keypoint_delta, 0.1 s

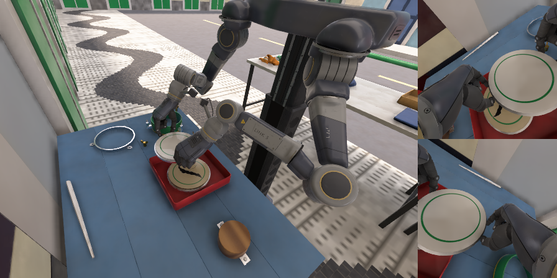R -136 475 599, 10 98 -15, -82 0 -57, 16, tips 12 26 124, 15 70 125, 6 43 72, -10 40 64, -21 39 58. L -45 477 453, -9 98 17, 87 0 49, 15, tips 13 -26 124, 15 -69 125, 6 -43 72, -10 -40 65, -21 -40 58. Base. Camera 577, 4 64 77, 100 -7 0

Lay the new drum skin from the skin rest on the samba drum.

R499500503498500496506500501t503501500i501499500m500500501r500500500l501500500 L497499507497500498505500503t503499500i501501500m500500500r500500500l500500500 B489454491
